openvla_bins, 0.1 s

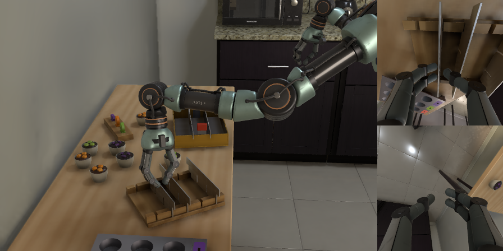R 472 -269 1950, -27 85 46, -89 -4 -45, 19, tips 0 -19 146, 12 18 147, -12 17 147. L -77 150 1280, 6 98 19, 91 -13 40, 11, tips 0 15 145, 12 -14 146, -12 -13 146. Base. Camera 756, -2 -90 -43

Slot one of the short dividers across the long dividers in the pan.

128 128 128 128 128 128 40 128 128 128 128 128 128 128 128 128 128 131 129 128 128 128 22 128 128 128 128 128 128 128 128 128 128 128 128
